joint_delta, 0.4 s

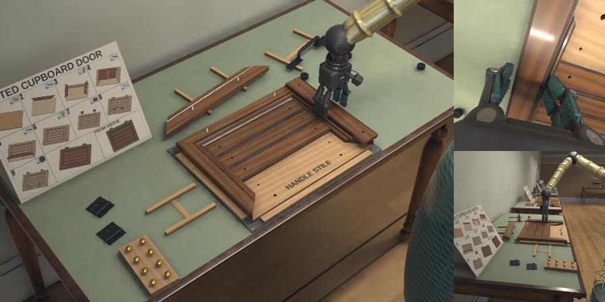R joints 137 46 15 115 -71 -47 54, 642 -388 60, 0 0 -100, 24 97 0, 68. Torso joints 608. Base. Camera -38 1002 1361, 43 -56 -70, -79 -62 1

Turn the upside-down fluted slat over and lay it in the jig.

R493503504499493502504476 B500500500
